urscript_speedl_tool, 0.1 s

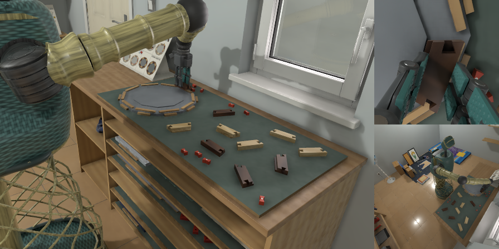R 2 547 1520, 1 100 0, 78 -1 63, 33. Base. Camera 625, 2 46 89, 100 -5 0

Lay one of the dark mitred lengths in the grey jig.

speedl(in_tool([-0.001, 0.003, 0.047, 0.00, 0.00, 0.00]), a=5)
rq_move(253)
set_base([0.000, 0.000, 0.00])
